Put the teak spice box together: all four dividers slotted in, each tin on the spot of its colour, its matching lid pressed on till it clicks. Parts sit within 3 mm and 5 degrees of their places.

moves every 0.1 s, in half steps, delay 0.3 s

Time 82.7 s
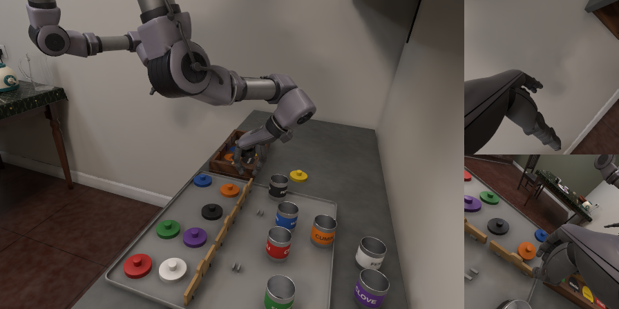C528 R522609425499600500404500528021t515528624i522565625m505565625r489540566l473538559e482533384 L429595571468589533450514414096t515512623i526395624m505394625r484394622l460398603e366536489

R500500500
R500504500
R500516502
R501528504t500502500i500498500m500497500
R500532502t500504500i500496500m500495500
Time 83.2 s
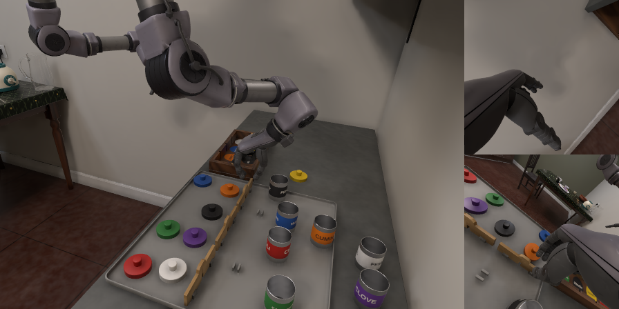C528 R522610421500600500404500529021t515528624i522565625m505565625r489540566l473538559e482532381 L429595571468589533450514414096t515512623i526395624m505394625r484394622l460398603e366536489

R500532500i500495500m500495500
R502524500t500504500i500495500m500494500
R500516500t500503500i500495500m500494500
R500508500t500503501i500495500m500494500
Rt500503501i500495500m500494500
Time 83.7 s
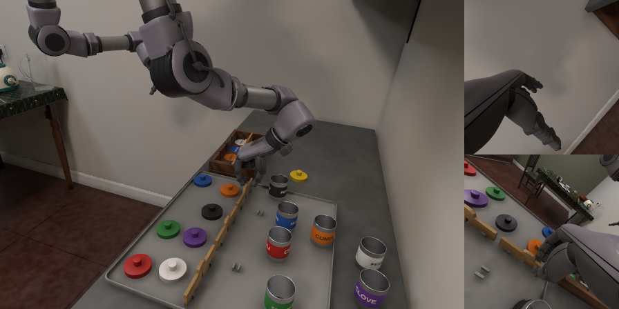C528 R522617421500600500404500528014t515532624i522561625m505560626r489540566l473538559e484533386 L429595571468589533450514414096t515512623i526395624m505394625r484394622l460398603e366536488

Rt500504500i500495500m500498500
Rt500506500i500498500m500500499
Rt501512496i500494497m500493496r500500499
Rt503526489i499487494m500485492r500500497l500500498
R500492500t505538479i498479490m500479488
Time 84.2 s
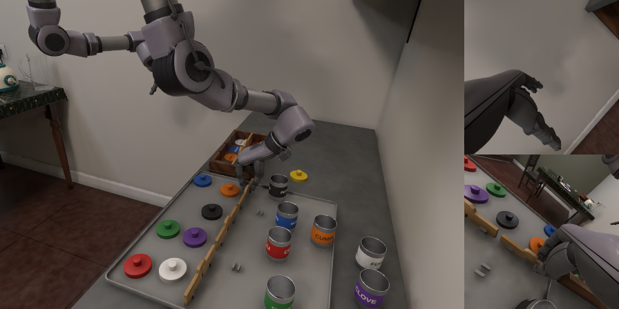C528 R522619421500600500404500528004t515535625i521555626m505554626r489540566l473538559e484533387 L429595571468589533450514414096t515512623i526395624m505394625r484394622l460398603e366536488

R500470500t506539477i498479489m500479487r500500497l500500497
R502448500t506538478i498478489m500478487r500500497
R501436504500502500500l500500498
R500434510500506500500m500479487r500500497l500500498
R502434516500510502500l500500498
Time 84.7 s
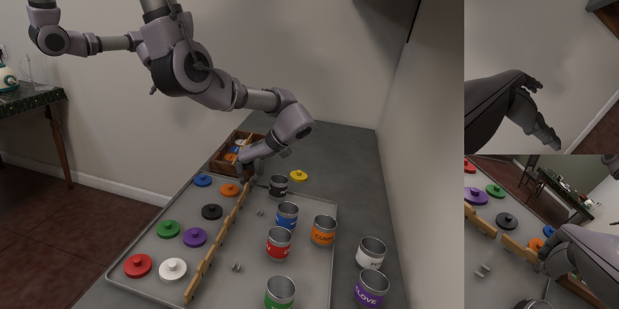C528 R522617421500600500404500528000t515539624i521554625m505553625r489540563l473538557e483533385 L429595571468589533450514414096t515512623i526395624m505394625r484394622l460398603e366536489

R504442526500516502500r500501497l500501498
R505454542500526500500
R506470552500534500500r500501498l500501498
R506488556500536502500
R508502556500534502500
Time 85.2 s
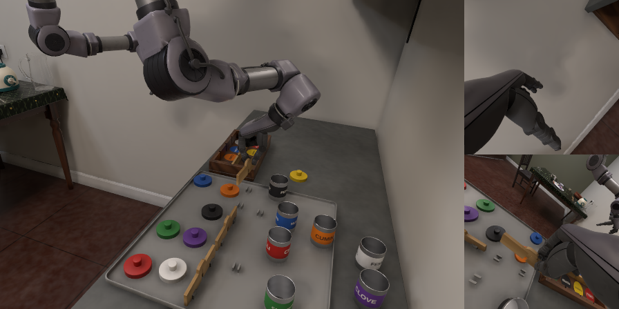C528 R523599425500600500407501536000t515539624i521554625m505553626r488541559l473538554e483531376 L429595571468589533450514414096t515512623i526395624m505394625r484394622l460398603e366536489

R507508558500536500500r500501499l500501499
R505508556502536500500
R506508556502536500500
R508508556500536498500
R507508558500536498500
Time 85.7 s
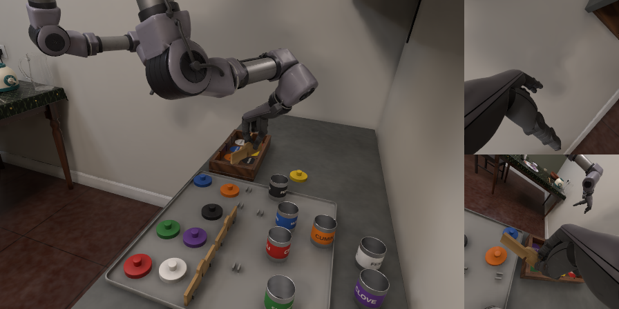C528 R525596440500600499423500564000t515539624i521554625m505553626r488542557l472539552e482533381 L429595571468589533450514414096t515512623i526395624m505394625r484394622l460398603e366536488

R506508556502536500500
R508506556502536500500
R506506556500536498500
R505508556500536498500
R506508556500536500500
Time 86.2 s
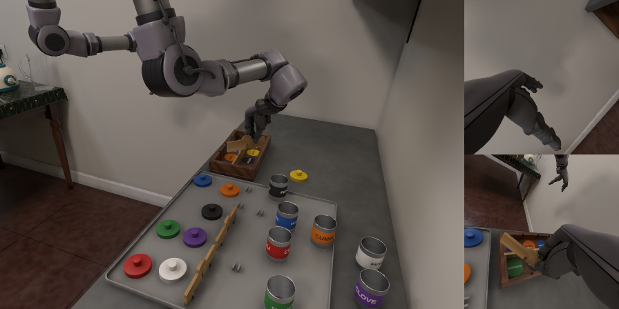C528 R526598456499600500450500587000t515539624i521554625m505553626r488542556l472540551e478535390 L429595571468589533450514414096t515512623i526395624m505394625r484394622l460398603e366536488

R509508557500536500500
R507508558502536498500
R505508558502536498500
R506508556500536498500
R506506556500534498500
